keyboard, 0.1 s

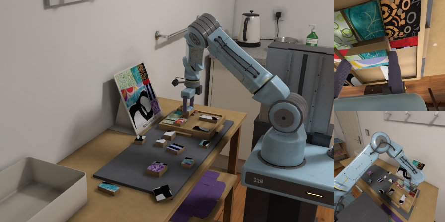R 128 671 1751, 0 100 0, 42 0 91, 66. Camera 757, 1 37 93, 100 -3 0

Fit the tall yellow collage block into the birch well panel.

> f3 x10
